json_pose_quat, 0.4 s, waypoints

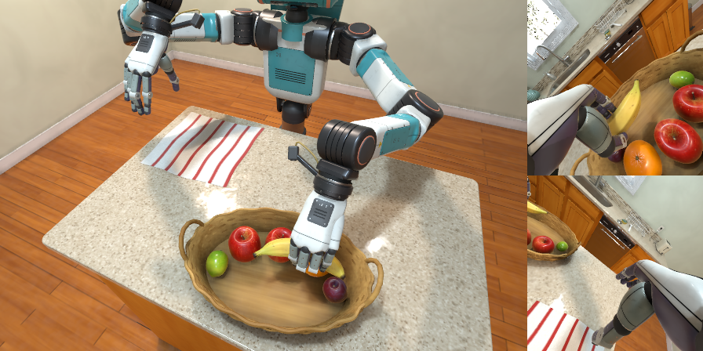R 539 -159 269, 0 0 -100, 100 0 0, 93, tips 15 -10 122, 21 103 119, 4 105 123, -13 105 119, -28 101 98. L 708 264 133, -1 0 -100, -100 4 1, 29, tips 15 -24 122, 21 -70 122, 4 -66 123, -13 -68 119, -28 -67 108. Camera 982 309 627, -63 -29 -72, -41 91 -1
{"right": {"position": [0.539, -0.159, 0.269], "rotation": [0.000, 0.707, 0.707, 0.000], "gripper": 0.093, "thumb": [0.015, -0.010, 0.122], "index": [0.021, 0.103, 0.119], "middle": [0.004, 0.105, 0.123], "ring": [-0.013, 0.105, 0.119], "little": [-0.028, 0.101, 0.098]}, "left": {"position": [0.708, 0.264, 0.133], "rotation": [0.001, 0.692, -0.722, -0.003], "gripper": 0.029, "thumb": [0.015, -0.024, 0.122], "index": [0.021, -0.070, 0.122], "middle": [0.004, -0.066, 0.123], "ring": [-0.013, -0.068, 0.119], "little": [-0.028, -0.067, 0.108]}}

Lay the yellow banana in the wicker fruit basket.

{"left": {"position": [0.749, 0.231, 0.082], "rotation": [-0.002, 0.689, -0.725, 0.000], "gripper": 0.015, "thumb": [0.016, -0.041, 0.117], "index": [0.021, -0.062, 0.121], "middle": [0.004, -0.061, 0.121], "ring": [-0.013, -0.067, 0.119], "little": [-0.027, -0.064, 0.108]}}
